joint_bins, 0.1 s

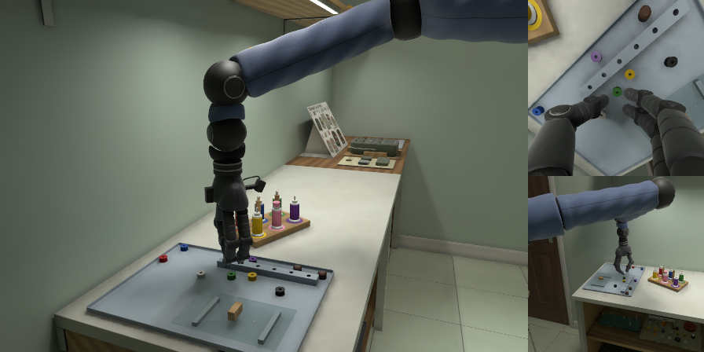R joints 103 50 -120 99 -69 4 2, 770 -404 69, 1 -2 -100, -72 70 -2, 22, tips 0 -23 177, 15 22 178, -15 22 178. Torso joints 703. Base. Camera 408 299 450, 36 -90 -26, -93 -37 -1

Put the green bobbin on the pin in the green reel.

125 128 128 127 130 126 127 37 128 128 128 128 128 128 128 128 128 128 128 128 128
